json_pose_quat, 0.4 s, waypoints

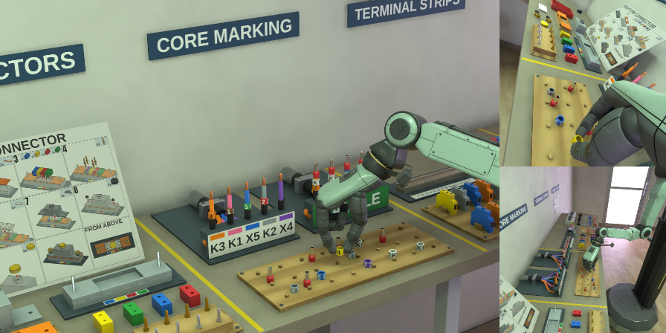R 530 181 52, -2 3 -100, 71 70 1, 0, tips 19 42 148, 22 70 150, 8 52 84, -13 48 75. Base. Camera -478 1261 804, 71 -60 -37, -65 -76 -3
{"arm": {"position": [0.530, 0.181, 0.052], "rotation": [0.017, -0.387, -0.922, -0.011], "gripper": 0.000, "thumb": [0.019, 0.042, 0.148], "index": [0.022, 0.070, 0.150], "middle": [0.008, 0.052, 0.084], "ring": [-0.013, 0.048, 0.075]}, "base": [0.000, 0.000, 0.000]}

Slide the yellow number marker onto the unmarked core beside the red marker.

{"arm": {"position": [0.565, 0.176, 0.132], "rotation": [0.018, -0.387, -0.922, -0.010], "thumb": [0.021, 0.057, 0.143], "index": [0.024, 0.056, 0.145], "middle": [0.008, 0.052, 0.078], "ring": [-0.013, 0.049, 0.070]}, "base": [0.000, 0.000, -0.001]}
